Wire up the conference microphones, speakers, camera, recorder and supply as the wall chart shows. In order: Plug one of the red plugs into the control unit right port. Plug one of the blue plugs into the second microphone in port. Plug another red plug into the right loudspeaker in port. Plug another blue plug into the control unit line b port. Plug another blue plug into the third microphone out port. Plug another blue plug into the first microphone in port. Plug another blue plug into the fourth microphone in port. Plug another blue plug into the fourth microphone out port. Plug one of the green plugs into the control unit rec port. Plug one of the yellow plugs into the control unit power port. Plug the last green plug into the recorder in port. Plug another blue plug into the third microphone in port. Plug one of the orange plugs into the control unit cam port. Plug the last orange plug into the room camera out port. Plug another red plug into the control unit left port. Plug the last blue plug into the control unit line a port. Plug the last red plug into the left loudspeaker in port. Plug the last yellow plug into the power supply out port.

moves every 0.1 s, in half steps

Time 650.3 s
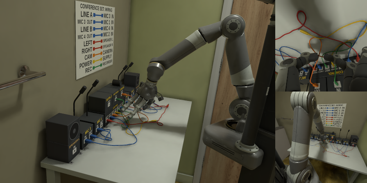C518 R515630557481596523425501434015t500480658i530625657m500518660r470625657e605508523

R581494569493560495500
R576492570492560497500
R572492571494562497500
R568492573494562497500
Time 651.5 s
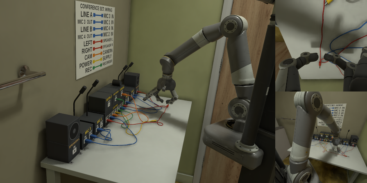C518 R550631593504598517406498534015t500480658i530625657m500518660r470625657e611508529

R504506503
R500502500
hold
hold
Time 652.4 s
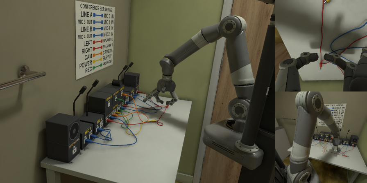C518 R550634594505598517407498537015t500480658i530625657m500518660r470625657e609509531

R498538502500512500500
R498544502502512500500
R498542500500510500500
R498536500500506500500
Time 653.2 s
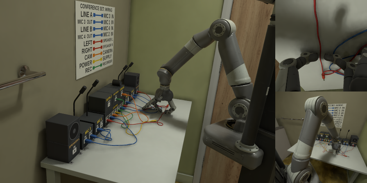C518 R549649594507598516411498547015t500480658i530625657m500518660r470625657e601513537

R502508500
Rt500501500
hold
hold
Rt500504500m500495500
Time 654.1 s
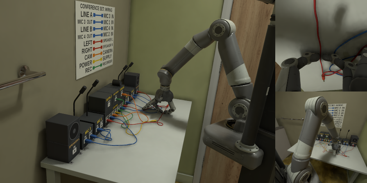C518 R549649594506598517411497546005t500484657i530626656m500513660r470625657e601513537

Rt500503501m500495501
Rt500503501m500495501
Rt500504500m500495500
Rt500504500m500495500
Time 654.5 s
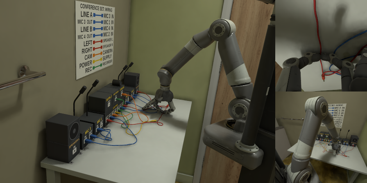C518 R549649594506598517411498546000t500488658i530626656m500507660r470625657e601513537

Rt500504500m500495500
Rt500499500m500498499
Rt500505497i500496504m500490494r500498502
Rt500511493i500493506m500482488r500494505
Rt500515491i500493506m500476483r500492507
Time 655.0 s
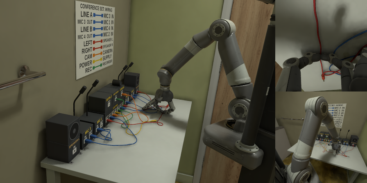C518 R549649594506598517411498546000t500488658i530625657m500507661r470623659e600513537

Ri500492507r500492507
Rr500492506
Rr500492506
Ri500491508r500493505
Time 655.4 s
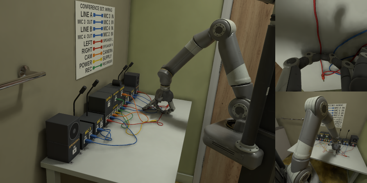C518 R549649594505598517411497546000t500488658i530623658m500507661r470613667e601513537

Rt500515490i500490508r500492505
Ri500489508r500495503
Ri500488509r500496503
Ri500487510r500495503
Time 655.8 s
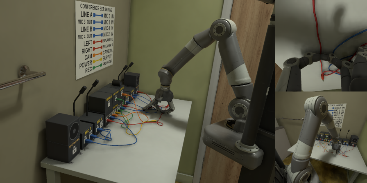C518 R549649594504598517411495546000t500488658i530619662m500507661r470606671e601513537

R506504499r500496502
R507502497r500500499
R507498497r500499500
R506492499499500496500r500497502
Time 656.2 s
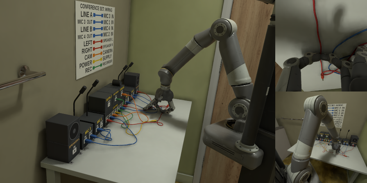C518 R549648594504598517411495546000t500489658i530616664m500507661r470604672e602512536

R506488501502500502500r500494503
R504486501507500509500
R502488500508498513500t500514491m500478484r500498501
R500492498506498511500t500510494i500499500m500482489r500496501
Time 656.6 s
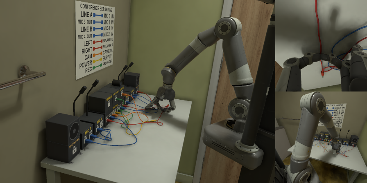C518 R549645594497598521411488545000t500489658i530606672m500507661r470598675e606510533

R500496500503498507500t500507495m500487492r500496502
Ri500502499r500497501
Rt500508495i500505497r500498501
Rr500499500
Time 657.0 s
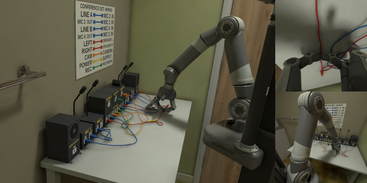C518 R549645594494597523411484544000t500488658i530603673m500507661r470594677e608509532

hold
hold
R501500496
R502500488502496500500i500501499r500501500
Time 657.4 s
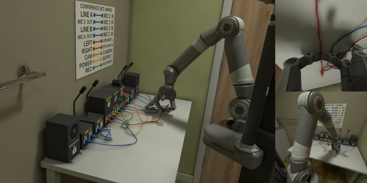C518 R549645593494597523411484543000t500488659i530607671m500507661r470594677e608509532

R506498477502490502500
R507498465501486504500
R511498455501478506500m500486491
R511498451501470504500
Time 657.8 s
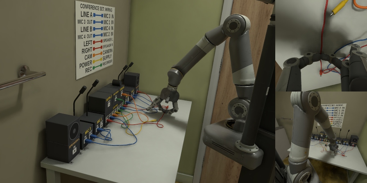C518 R551644585487597523407481530000t500488659i530603674m500507661r470595677e613507527

R517498454502460502500t500510494m500484489
R519500456500450502500t500511493m500482488
R523502457498446500500t500513492m500480486
R526504459498448498500t500514491m500478484
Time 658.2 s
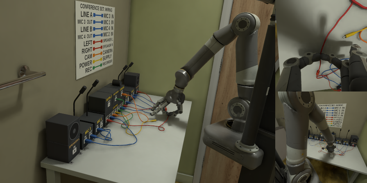C518 R555644575479596517402480493000t500488659i530603674m500507661r470595677e620505522

R530508462499454494500t500515490m500476482
R532512464502460488500
R531514468502468486500
R526512474502476488500
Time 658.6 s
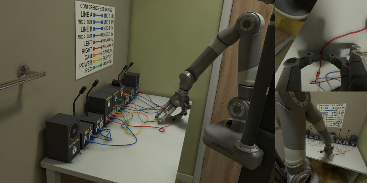C518 R562647567483598513407488465000t500489658i530603674m500507661r470595677e623504518

R519508483503484492500
R510504489503492496500
R505502495500496498500t500514491m500477484
Rt500515490m500475482
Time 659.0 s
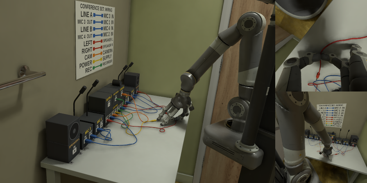C518 R564648565484598513409491460000t500489659i530604673m500507661r470595677e624504517

hold
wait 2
Rt500513491i500505497m500478484r500503498
Rt500505495i500515489m500491491r500514492
Rt500495498i500517487m500506497r500517491
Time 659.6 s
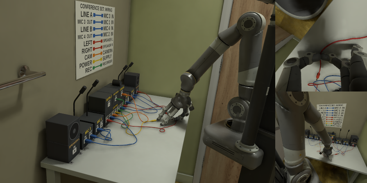C518 R564648565485598513409491460000t500488659i530608671m500507661r470598675e624504517

Rt500491499i500512491m500512498r500522486
Rt500490501i500508493m500513500r500518487
Rt500492501r500513490
Rt500497501i500505496m500504501r500508493
